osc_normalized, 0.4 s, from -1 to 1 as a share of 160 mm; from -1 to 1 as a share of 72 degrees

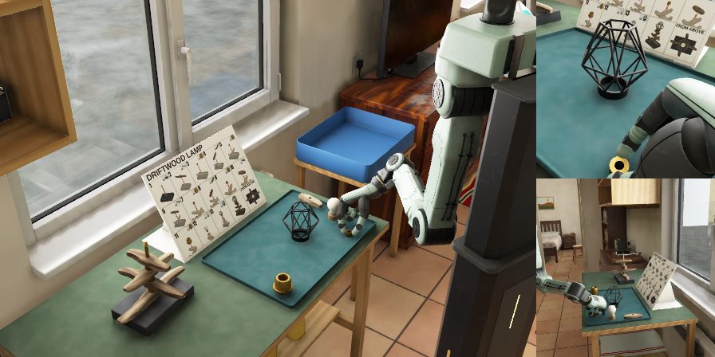R 435 0 27, -29 37 -88, 79 61 0, 7, tips 19 37 149, 21 73 151, 8 53 89, -13 49 79. Base. Camera -765 1050 1196, 72 -45 -53, -53 -85 0

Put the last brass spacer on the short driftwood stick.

[0.000, 0.000, 0.000, 0.000, 0.000, 0.000, 1.00, 0.007, 0.078, -0.032, 0.009, -0.067, -0.033, 0.000, -0.007, -0.022, 0.000, 0.000, -0.026, 0.000, 0.000, 0.000]
